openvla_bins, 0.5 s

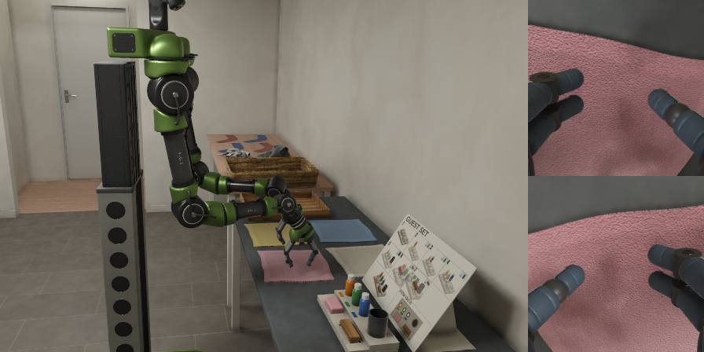R 133 318 1675, -3 96 28, -100 -2 -3, 49, tips 0 -34 145, 12 33 147, -12 33 147. L 110 261 1865, -3 96 28, 98 -3 20, 50, tips 0 34 145, 12 -33 147, -12 -33 147. Base. Camera 1632, 3 -96 -28

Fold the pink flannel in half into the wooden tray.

127 150 134 128 128 128 101 128 128 128 128 128 128 128 128 128 128 150 134 128 128 128 102 128 128 128 128 128 128 128 128 128 128 128 128
